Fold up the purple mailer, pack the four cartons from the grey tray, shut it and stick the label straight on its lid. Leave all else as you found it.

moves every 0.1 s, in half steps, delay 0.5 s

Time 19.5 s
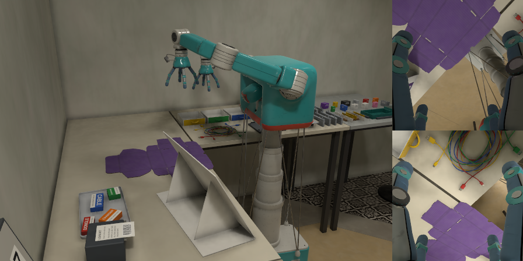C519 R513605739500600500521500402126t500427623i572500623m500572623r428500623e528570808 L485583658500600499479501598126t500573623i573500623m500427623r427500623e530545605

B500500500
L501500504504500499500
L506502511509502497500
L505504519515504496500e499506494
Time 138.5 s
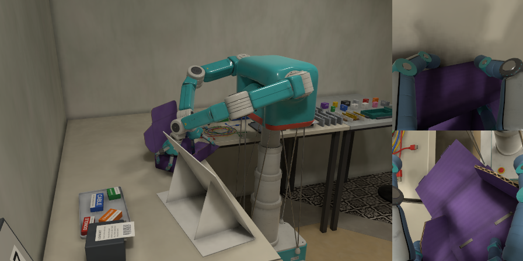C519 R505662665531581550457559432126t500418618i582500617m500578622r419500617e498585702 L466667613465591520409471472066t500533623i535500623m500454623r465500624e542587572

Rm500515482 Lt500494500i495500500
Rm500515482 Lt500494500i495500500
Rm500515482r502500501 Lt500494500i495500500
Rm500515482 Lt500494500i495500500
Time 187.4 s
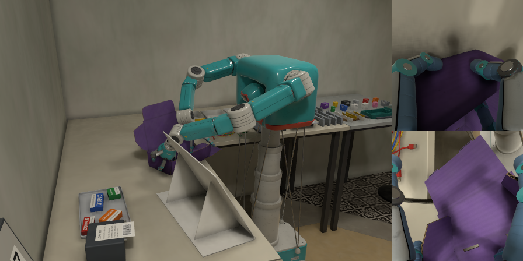C519 R504662665531581549455558432126t500418618i582500617m500593611r418500618e498585702 L459668618458580544409462483056t500530622i533500621m500460622r474500621e545599572

Rm500501492 Lt499471485i469511487m499536483r536508477
Rm500501492 Lt499471485i469511487m499536483r536508477
Rm500501492 Lt499471484i469511487m499536483r537508476
Rm500501492 Lt499471484i469511487m499536483r537508476
R505510504t500503502i498500502m500512486r505500503 Lt499471485i469511487m499536483r537508477
R503496503t500511506i489500506m500503496r514500505 L497498503508500502500t499471485i469511487m499536483r536508477
R503480503t500511505i488500505m500501498e504490493 L500500500500500500500t499470484i469511487m499536483r536509478
R501466502t500509503i488500504m500498501r499500500 Lt499469483i470511487m499536483r534509480
R504458501t500506501i490500502m500499500r494500498 Lt499470483i471511488m499536483r534509480
R499468496491494502500t500503500i486500501m500501498 Lt499471484i472511488m499536483r534509480
R491482489478486504500i487500500m500502497 Lt499471484i472511488m499536483r534509480
R488490484472484505500t500501500i489500500 L508500500500496500500t499470483i472511488m499536483r534509480
R488492482472484505500t500502500i489500500m500503496 L516500500500494500500t499470484i472511488m499536483r534509480
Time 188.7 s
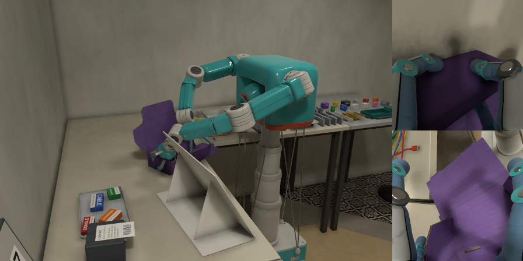C519 R504660665532580551457560433126t500426622i575500621m500595610r428500622e498583702 L458668618458581542409461484055t500529622i531500621m500460622r473500621e545598572

R487494480474480505500t500503500i488500500m500514486 L520500501502492501500t499470483i472511487m499536482r534509480
R487498478476478506500t500508500i488500500 L520500501502492501500t499470484i472511488m499536483r534509481e507484481
R485500477476476506500t500508500i490500500e495488511 L520500501502492501500t499471484i472511488m499536483r534509481
R484502475478474504500t500507500i495500500m500507492e498492508 L521500500502492501500t499471483i472511488m499536482r534509480
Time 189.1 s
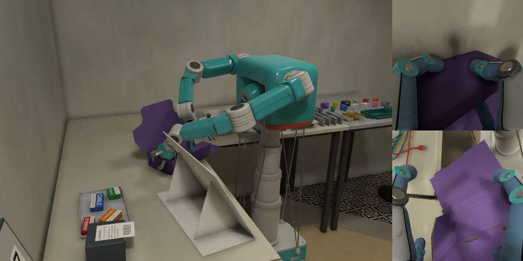C519 R503654663528585545461553424126t500432623i558500623m500591613r422500620e495576706 L459668618458580543409461483055t500529622i531500621m500461622r473500621e545598572

R484502475481474503500t500505500i496500500e499496502 L520500501502492501500t499470483i473511488m499536482r534508480
R485504473481474503500 L520500501502492501500t499470483i473511488m499536483r534508480
R483506472481472503500t500503500 L520500501502494501500t499471483i473511488m499536482r534508480
R483510472481472503500t500503500 L520500501502492499500t499471484i473511489m499536483r534508481
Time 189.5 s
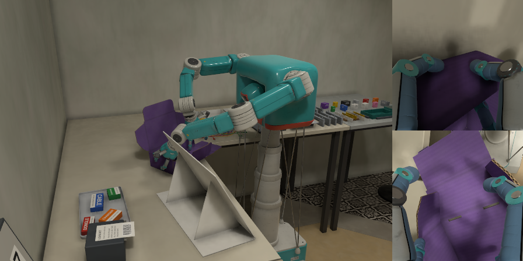C519 R500654658518594530472535410126t500438623i545500623m500599605r422500620e493573709 L462668618455580540411461478055t500529622i531500621m500461622r473500621e546595568

R483516470482472505500 L521500500502492501500t499471483i473511488m499536482r534508480
R481520470482472505500t500502500 L520500501502492501500t499470483i473511488m499536482r534508480
R478530467482472505500 L515500500t499470483i473511488m499536482r535508480
R478538467484472506500t500501500 Lt499471484i473511489m499536483r534508481
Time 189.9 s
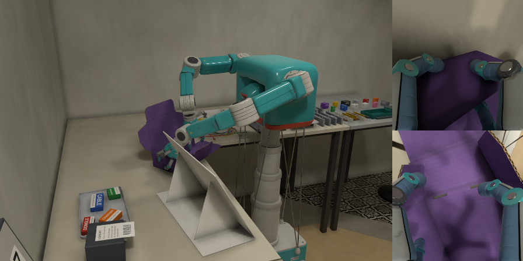C519 R495655652510598518491519402126t500445623i540500623m500602603r422500620e493574709 L466668618453580538412461473055t500529622i531500621m500461622r473500621e547591565

R485540477490482506500t500501500 Lt499471484i473511489m499536483r534508481
R494538490t500496501i496500500m500501500r504500502 Lt499470483i473511488m499536482r534508480
R501524498t500504502i480500495m500490510r521500507 Lt499470483i473511488m499536482r534508480
Rt500520499i464500485m500476518r543500507 Lt499470483i473511488m498536482r534508480
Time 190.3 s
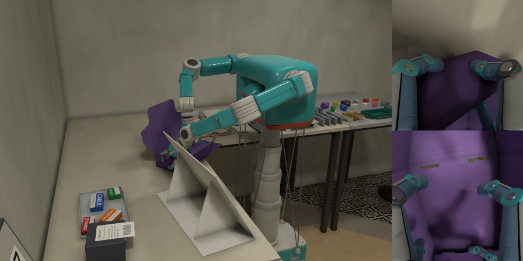C519 R491658646504600507509507401126t500447623i540500623m500602602r422500620e493576709 L470668618452580535413461469055t500529622i531500621m500461622r473500621e548589564

Rt500535493i457500474m500460522r561500498 Lt499471484i473511489m498536483r534508481
R502498501t500529492i471500481m500458517r552500493 Lt499471484i473511489m498536483r534508481
Rt500477501i531500512m500512491r479500496 Lt499470483i473511488m498536482r534508480
Rt500475504m500518491r469500499 Lt499470483i473511489m498536483r534508481
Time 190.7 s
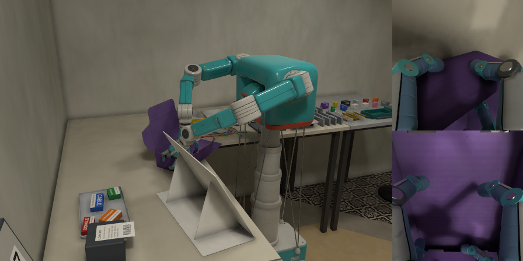C519 R488668641500600500522500402126t500446624i538500623m500601604r424500621e495585707 L470668618452580535413462468055t500529622i531500621m500461622r473500621e548589564

Rt500481503m500512496r477500499 Lt499470483i473511489m498536483r534508481
Rt500499499m500489503r502500497 Lt499470484i473511489m498536483r534508481
Rt500507500m500485505 Lt499470484i474511489m498536483r534508481
Rt500504500i503500500m500487503r505500500 Lt499470484i474511489m498536483r534508481
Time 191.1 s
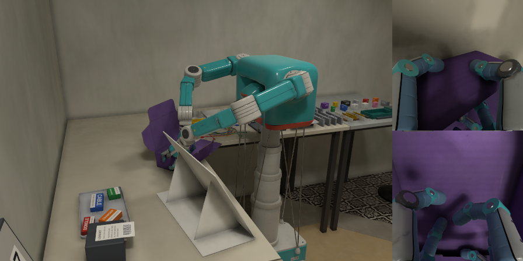C519 R488668641500600500522500402076t500477619i498500603m500567625r478500624e495585707 L470668618451580535413462468055t500529622i531500621m500461622r473500621e548589564

Rt500504500m500488501r502500500 Lt499471484i474511489m498536483r534508481
Rt500502500m500488500 Lt499471483i474511488m498536482r534508480
Rm500489500 Lt499470483i474511489m498536483r534508481
Rm500489500 Lt499470483i474511489m498536483r534508481
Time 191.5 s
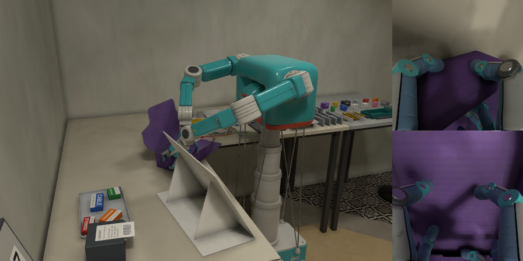C519 R488668641500600500522500402106t500454623i538500623m500574622r457500623e495585707 L470668618451580535413462468055t500529622i531500621m500461622r473500621e548589564

Rm500488500 Lt499470483i474511489m498536483r534508481
R500500500m500488500 Lt499471484i474511489m498536483r534508481
R499508502500498500500m500489500 Lt499471483i474511489m498536482r534508481
R499514502t500514497i482500496m500484498r519500496 Lt499470483i474511489m498536483r534508481
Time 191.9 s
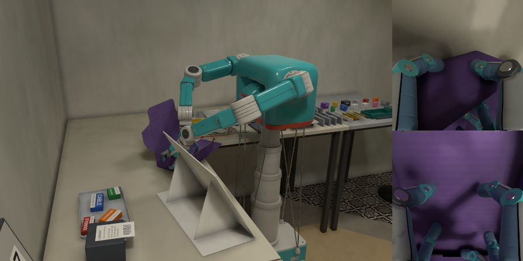C519 R488668641500600500522500402086t500459623i539500623m500559623r460500623e495585707 L470668618451580535413462468055t500529622i531500621m500461622r473500621e548589564

R500510500500498500500t500501500i501500500m500497500r501500500 Lt499470483i474511489m498536483r534508481
Ri503500500m500499500r497500500 Lt499470483i474511489m498536483r534507481
Rt500493501m500503501 L502500501t499471483i474511489m498536483r534507481
Ri505500501m500503501 Lt499470483i474511489m498536482r534507481
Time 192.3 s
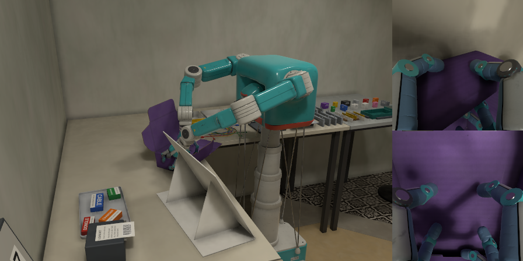C519 R488669641500600500522500402074t500460624i539500623m500547623r460500623e495585707 L470668618451580535413462468055t500529622i531500621m500461622r473500621e548589564

Lt499470483i474511489m498536482r534507481
Rm500503500 Lt499470483i474511489m498536482r534507481
R502500501i501500500 Lt499470483i474511489m498536482r534507481
R502508501 Lt499470483i474511489m497536482r534507481
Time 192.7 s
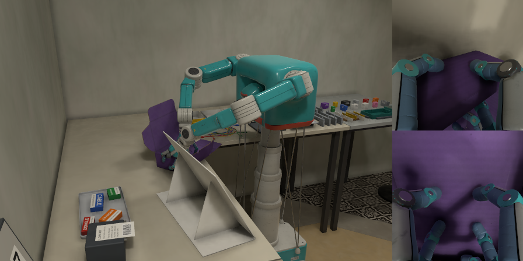C519 R487671641500600500523500403062t500462623i536500623m500538623r463500623e496587706 L470668618451580535413461468055t500529622i531500621m500461622r473500621e548589564

R502516501m500499500 Lt499470483i474511489m497536482r534507481
R501522502 Lt499470482i474511489m497536482r534507481
R501524502m500500501e506510493 Lt499469482i474511489m497537483r534507481
Lt499470482i474511489m497537482r535507480e501498498
R501524502r500500501 Lt499470482i474511489m497537482r536507479
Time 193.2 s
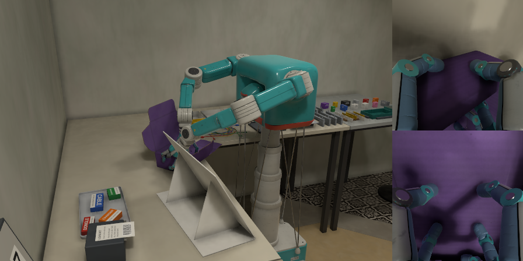C519 R487671641500600500523500403067t500460623i539500623m500540623r461500623e496587706 L470668618451580535413461468055t500529622i531500621m500461622r473500621e548589564

Lt499470482i474511489m497537482r535507480
Rm500500502 Lt499470483i474511489m497537483r534507481
Rr500500502 Lt499470483i474511489m497537482r535507480
L499494502506504500500t499470482i474511489m497537482r535507480
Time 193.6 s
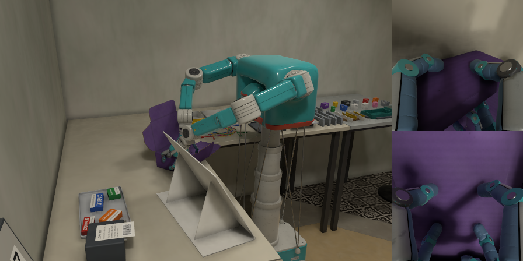C519 R487672640500600498523498403066t500460623i540500622m500540622r460500622e496587706 L470668618451580534414460469055t500529622i531500621m500460622r473500621e547588564

Rm500501503r499500502 L495488503510508501500t499470482i474511489m497537482r535507480
Ri500500502 L495484505512508503500t499472484i474511489m497537482r539506475
L492480508511510505500t499474486i474511489m497537482r538506475
L489480509t499474486i474511489m497537482r538506475
L488482507509504507500t499474486i473511489m497537482r538506475
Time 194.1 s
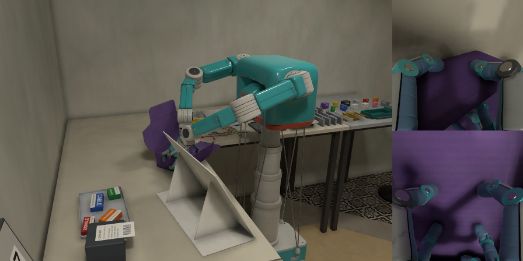C519 R487672640500600498523498403066t500460623i540500622m500540622r461500622e496587706 L470668618451580534414460469055t500529622i531500621m500460622r473500621e547588564

L488482507t499472485i473511489m497537482r537506476
Rm500503502 L486482506511500507500t499471484i473511489m497537482r534507480
Rr497500501 L482484505510500509500t499472484i473511489m497537482r533507481
Rm500504502r497500501 L482484505510498509500t499471483i473511489m497537482r533507481
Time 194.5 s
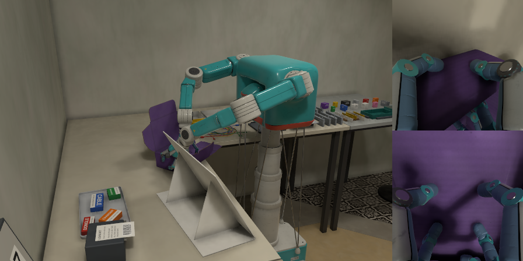C519 R487672640500600498523498403065t500460623i540500623m500538623r461500623e496587706 L469668619452579538412461472056t500529622i531500621m500460622r474500621e547589565

L481484507509498511500t499471483i474511489m497538482r533507480
Rm500505501 L478486506t499471483i474511489m497538482r533507481
L480486505512496509500t499472484i474511489m497538482r533507481
Ri501500500 Lt499472484i474511489m497538482r533507481
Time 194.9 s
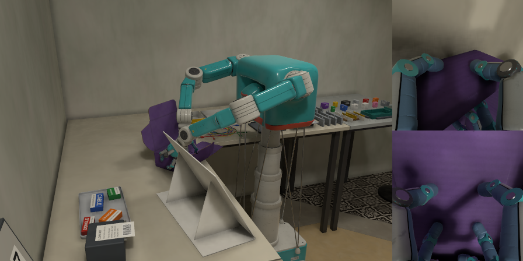C519 R486672640500600498522498403064t500460623i540500623m500538623r461500623e496587706 L468668619451579538413460472055t500528622i531500621m500460622r474500621e547590566

Rm500506502 Lt499472484i474511489m497538482r533506481
Ri502500501 Lt499472484i474511489m497538482r533506481
Ri503500501 Lt499472484i474511489m497538482r533506481
Rm500507502r500500501 Lt499473484i474511489m497538481r533506481
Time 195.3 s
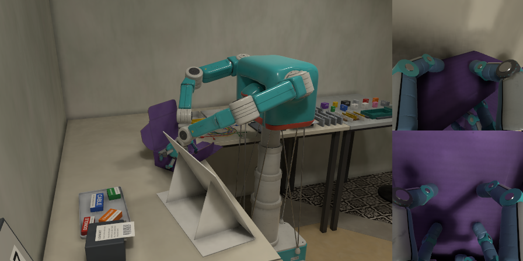C519 R486672640500600498522498402064t500460623i538500623m500538623r459500623e496587706 L466668620451578538413458474055t500528622i530500621m500459622r474500621e546590566

Lt499480490i481508493m498529489r525504488
Ri504500501 Lt500494498i494502499m499509499r508502498
Rm500508502 Lt500501500i501500500m500499500r499500500
Lt500503500i502500500m500499500r498500500
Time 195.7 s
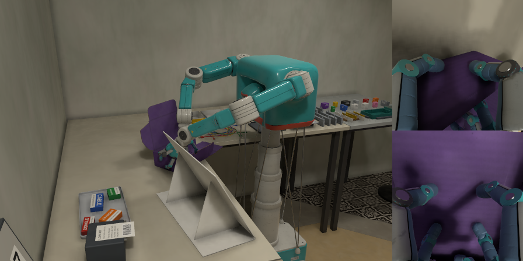C519 R486672640499600498522498402064t500460623i538500623m500538623r459500623e496587706 L466668620451578538413458473055t500528622i530500621m500459622r474500621e546590566

Ri504500501m500509501r501500500 Lt500504500i504500500m500501500r496500500
Ri505500501 Lt500506500i504500500m500502500r494500500
Lt500511501i509500501m500499500r487500501
Rm500510502 Lt500510501r488500501
Lr490500501
Ri506500502 Lm500501501
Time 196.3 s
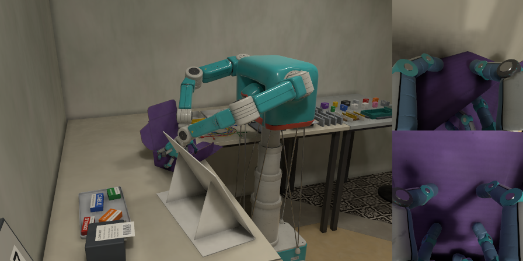C519 R486672640499600498522498402064t500460623i538500623m500538623r459500623e496587706 L465666621448575540415457470066t500530622i533500622m500451623r473500621e547591566

Rm500511502r502500501 Lm500502501
hold
Rm500512502 Lt500501500
Ri507500502 Lm500503500
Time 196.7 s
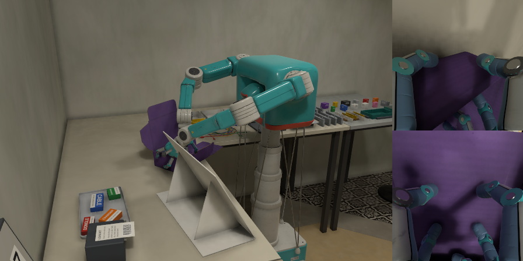C519 R486672640499600498522498402064t500460623i538500623m500538622r459500623e496587706 L465666621447574541415456470079t500541623i541500623m500448623r460500623e547591566

hold
Rr503500501 Lm500504500
Ri508500502m500513503
hold
Rm500513502
Ri509500501m500514502 Lm500504500
Rr503500500
Rr504500500
